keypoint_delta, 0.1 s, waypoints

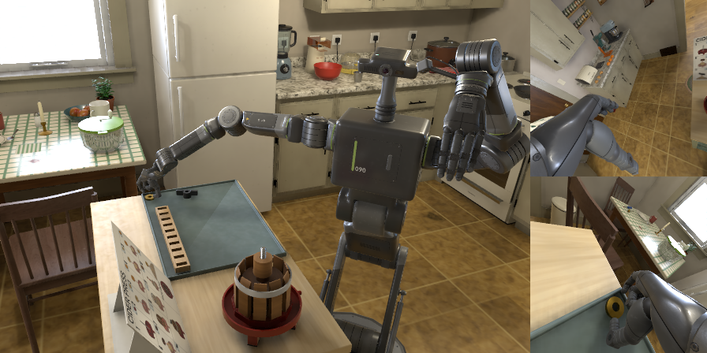R -457 980 1685, 0 100 1, -83 0 56, 32, tips 15 15 108, 15 80 109, 6 44 74, -10 40 66, -21 39 59. L 388 408 872, 0 100 0, 40 0 92, 96, tips 15 12 123, 21 -106 124, 4 -106 125, -13 -107 122, -28 -104 102. Base. Camera 999, 1 46 89, 100 -3 0

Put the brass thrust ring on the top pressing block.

R502510500505500495498501501t500500500i500500500m500500500r500500500l500500500 L500500500500500500500500501 B500500500
